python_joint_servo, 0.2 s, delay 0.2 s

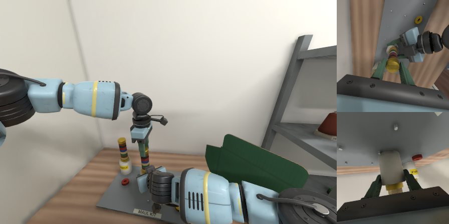R joints 111 -12 -106 76 -144 38 -110, 527 271 69, 51 64 -57, -78 63 0, 57. L joints -23 141 48 95 120 -76 144, 528 270 204, 0 0 -100, -97 -24 -1, 35. Torso joints 414. Base. Camera 197 33 521, 88 34 -34, 36 -93 0
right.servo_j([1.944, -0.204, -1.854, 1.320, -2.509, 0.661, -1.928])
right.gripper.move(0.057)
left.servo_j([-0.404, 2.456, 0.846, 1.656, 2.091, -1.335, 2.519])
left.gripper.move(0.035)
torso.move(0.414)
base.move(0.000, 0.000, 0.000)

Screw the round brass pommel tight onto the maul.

right.servo_j([1.944, -0.206, -1.857, 1.316, -2.500, 0.658, -1.932])
right.gripper.move(0.047)
left.servo_j([-0.513, 2.395, 1.015, 1.651, 1.993, -1.431, 1.672])
left.gripper.move(0.022)
